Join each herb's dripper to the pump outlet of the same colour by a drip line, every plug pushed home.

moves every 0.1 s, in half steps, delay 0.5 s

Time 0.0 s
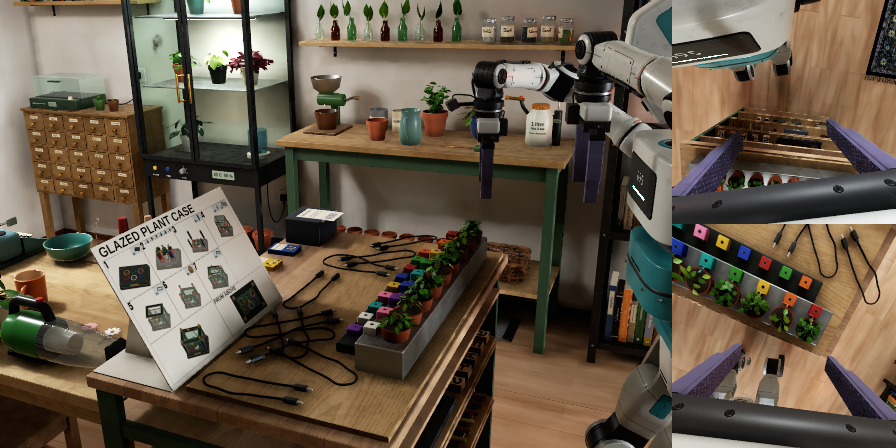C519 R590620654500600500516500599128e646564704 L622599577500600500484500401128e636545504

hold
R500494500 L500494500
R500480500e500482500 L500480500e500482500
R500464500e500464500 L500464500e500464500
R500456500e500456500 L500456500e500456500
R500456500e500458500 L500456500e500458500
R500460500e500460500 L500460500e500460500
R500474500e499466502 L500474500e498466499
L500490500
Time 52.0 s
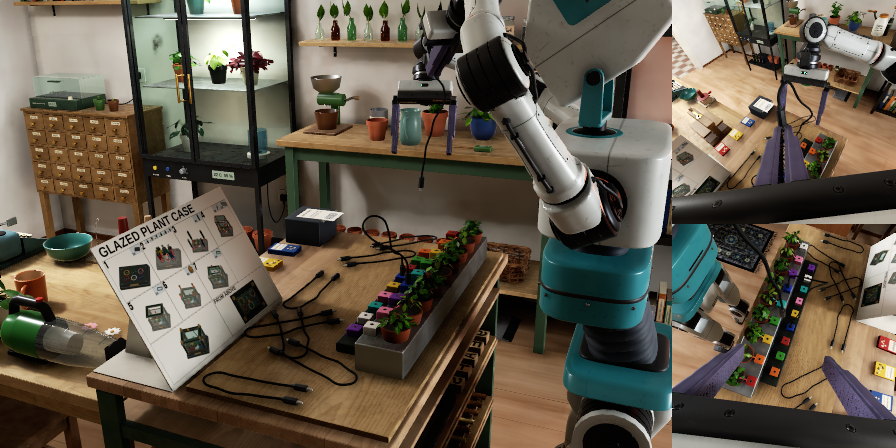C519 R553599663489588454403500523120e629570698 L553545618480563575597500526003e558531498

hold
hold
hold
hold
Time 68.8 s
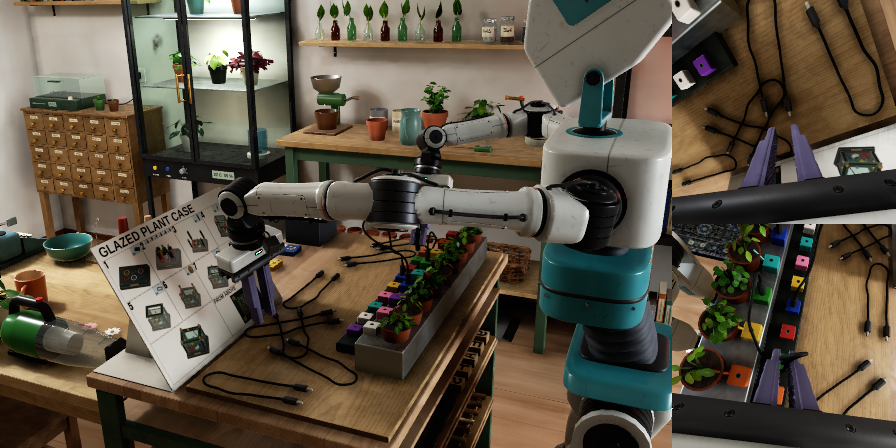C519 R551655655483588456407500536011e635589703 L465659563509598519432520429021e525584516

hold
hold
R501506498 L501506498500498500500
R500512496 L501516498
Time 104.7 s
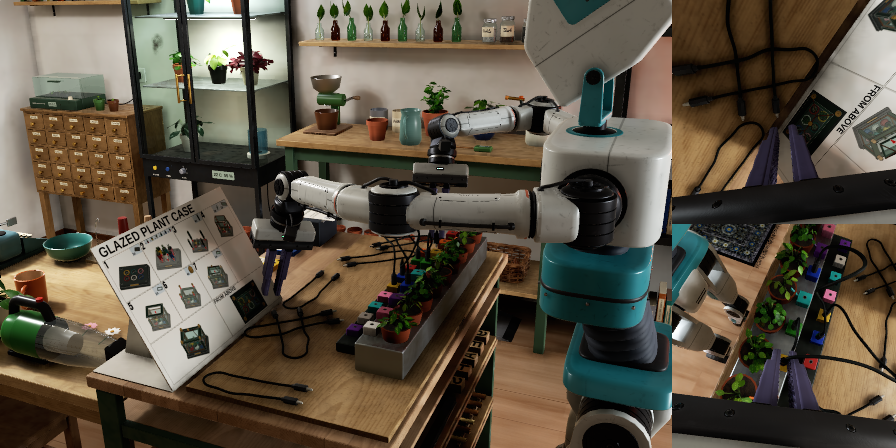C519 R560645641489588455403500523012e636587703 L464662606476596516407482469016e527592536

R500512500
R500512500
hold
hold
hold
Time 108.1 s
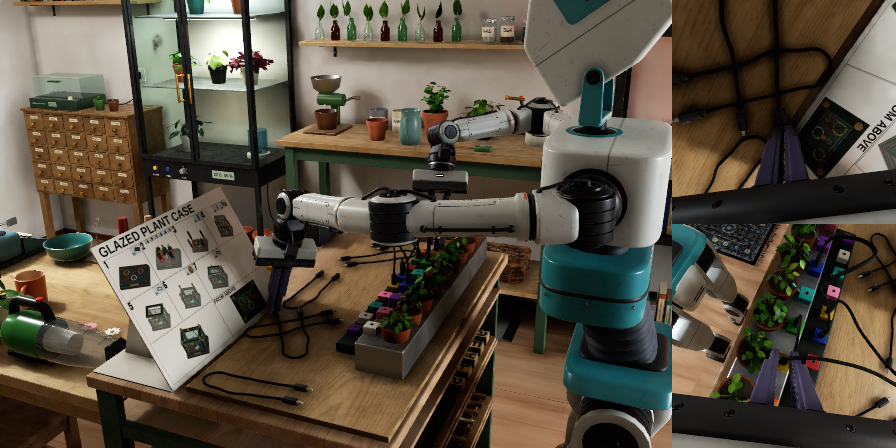C519 R561649641490589455403500523017e636587703 L465671605476596516406482472003e527596536

R510426557500502500540e518476500 L506438501498520504500
R508432565500502500540e516476499 L508426502497526505500
R506438574501504498540e516480499 L512418504496530507500
R506444582501506498540 L513410505497536510500
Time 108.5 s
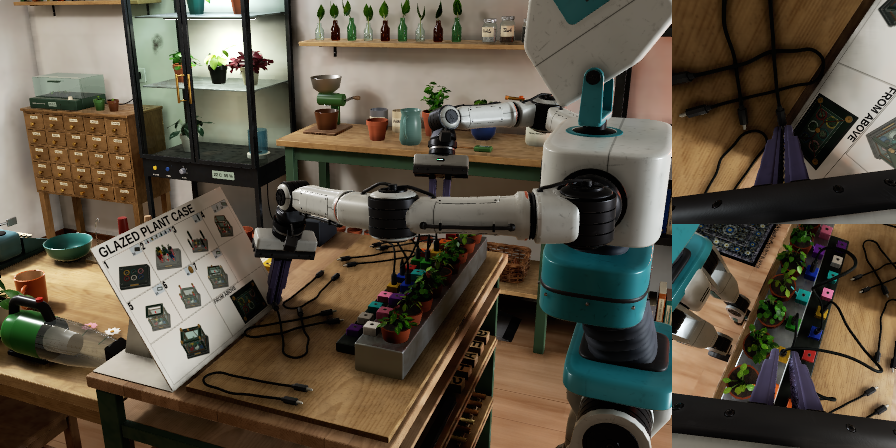C519 R562637647489589455403500523017e639584703 L465664605476596517405481475003e526592534

R506450587500508500540 L515402506496544512500
R506452587500508500540 L517396507494550515500
R505452589500508500524 L520392509493554517500
R505452589500508500500 L520392509493556517500
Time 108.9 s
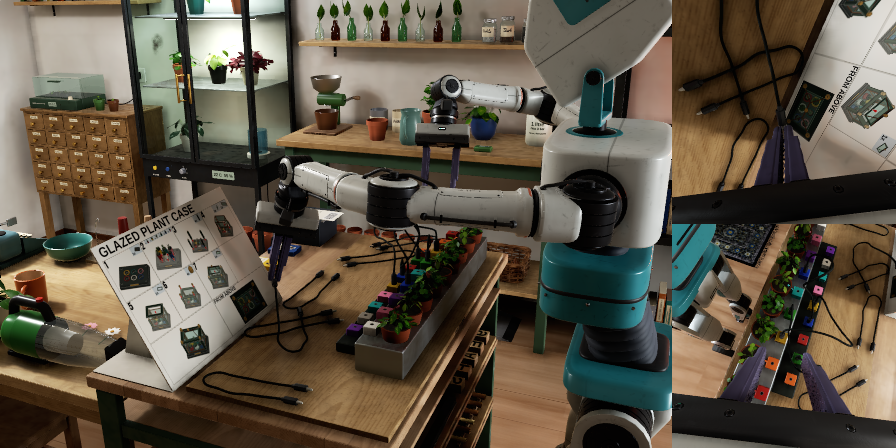C519 R564622662488589455403500525057e644579704 L467648606475595520403476493003e526585530

R504454586503508499500e486476493 L520392509492560519500
R502460573503506499500e482474491 L522392509493560521500
R501468557502504501500 L526394511493560521500
R500480538 L530400516492560523500
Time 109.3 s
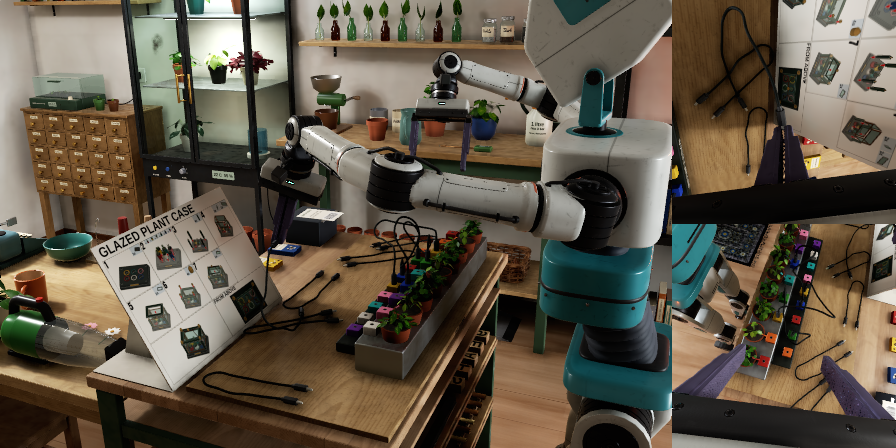C519 R565610682486588455405500531120e644577703 L471625607473593526411466530003e527575526

R501488523501502498500 L535404519493558526500
R501496512 L542408522493556526500
L548412525492556528500
L553416528492556528500
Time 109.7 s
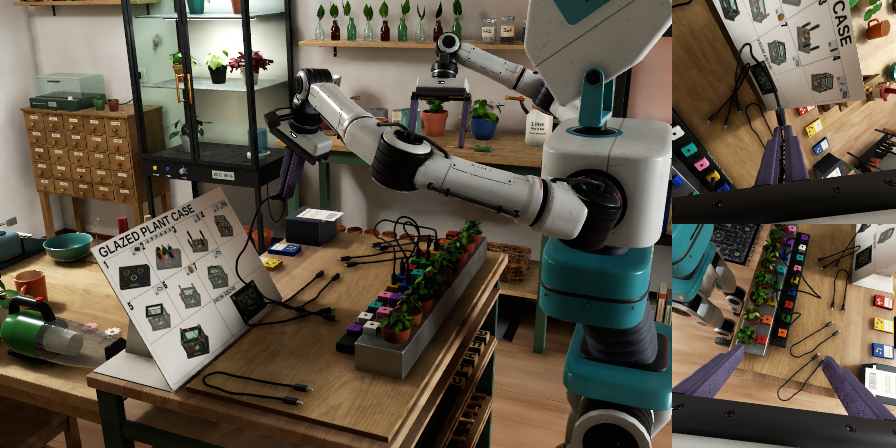C519 R566601698483588456406500535120e641572702 L476601609473590534440457567003e529565525

L558420531494556528500
L564424534493556530500
L569428536492554532500
L575434542492554532500
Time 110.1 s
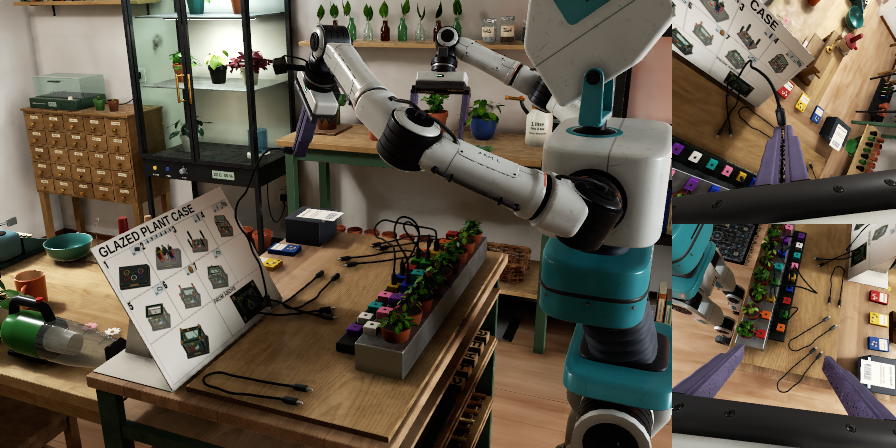C519 R566599701484588456407500536120e639571701 L485580614471587541485453587003e533557526

L579442544492552532500
L581448543494548533500
L585454545495546531500
L587462546495540527500
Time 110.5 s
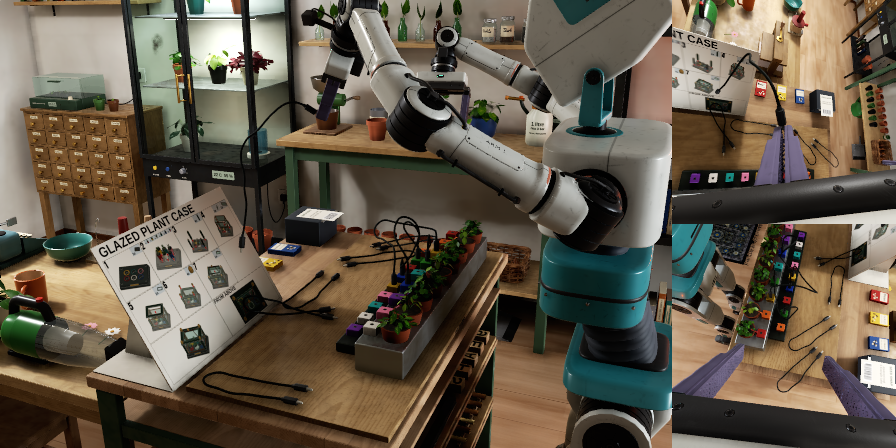C519 R566599701484588456407501536120e639571701 L500563622471582549533461586003e537550529

L587470548494534524500
R500500500 L589474549496530520500
L589482549498526517500
L588490547498520512500
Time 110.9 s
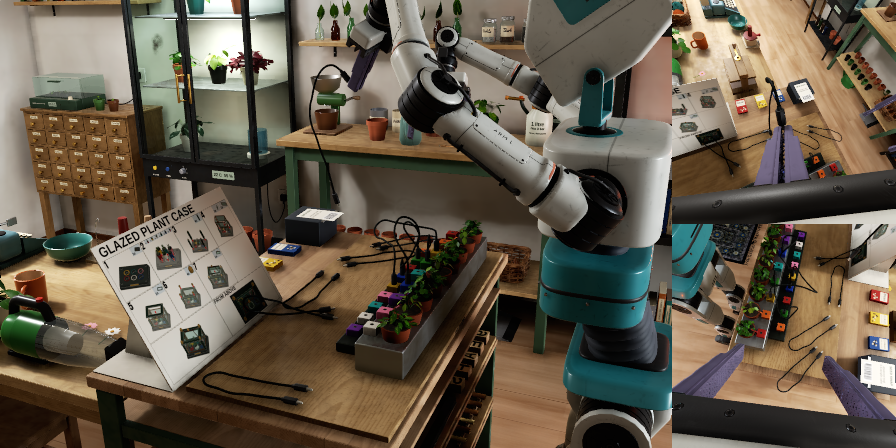C519 R566599701484588456407500536120e639571701 L518551631471578555570478568003e543544534

L585494545499514511500
L577498543499510506500
L569502536500506504500
L558504531
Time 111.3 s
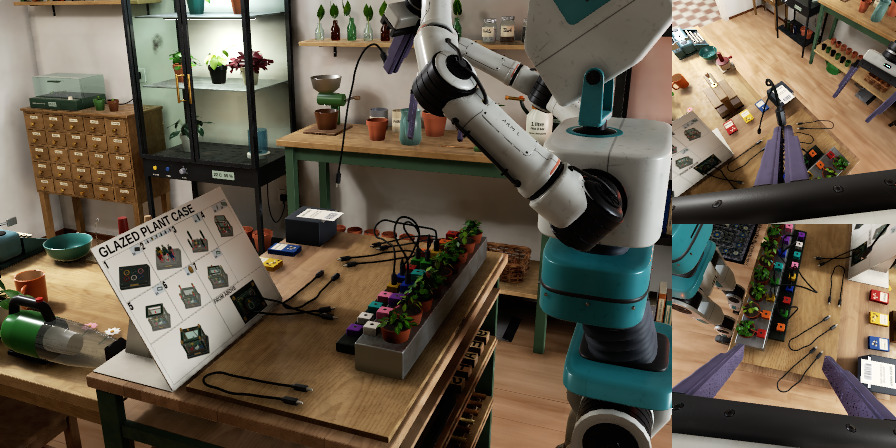C519 R566599701484588456407500536120e639571701 L538545642472575559587494549003e550539542

L550504526
L541502521
L532502517
L521500511
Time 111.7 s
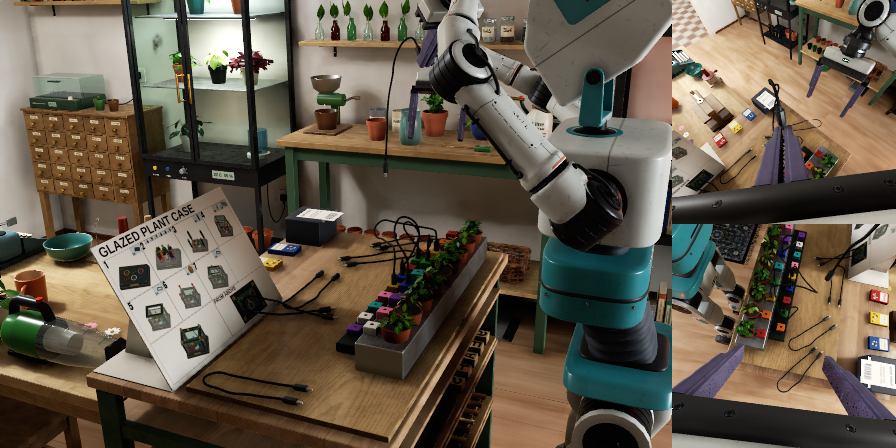C519 R566599701484588456407500536120e639571701 L555545651472574561591500542003e557535549

L512500507
L505500503
hold
hold
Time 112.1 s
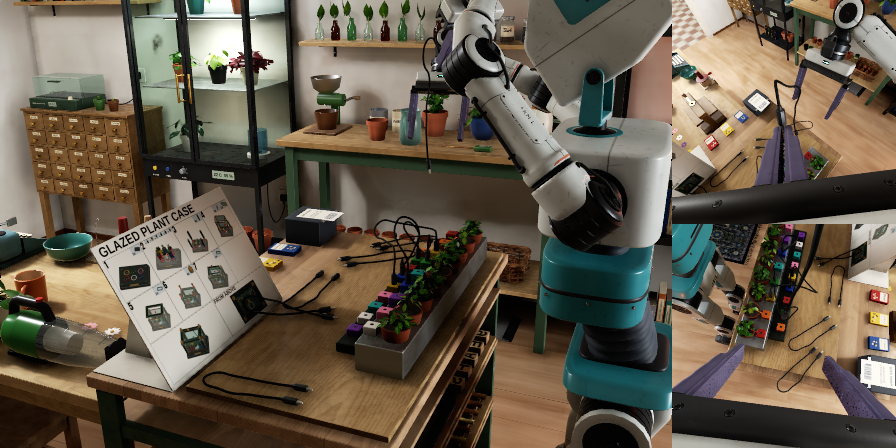C519 R566599701484588456407500536120e639571701 L565546656472574561591500542003e563534554

hold
hold
hold
hold
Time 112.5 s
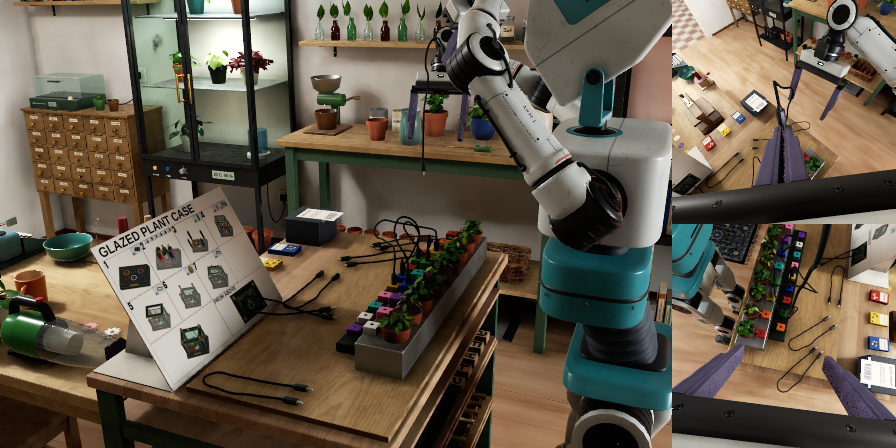C519 R566599701484588456407500536120e639571701 L567545657472574561591500542003e564534555

hold
hold
hold
hold
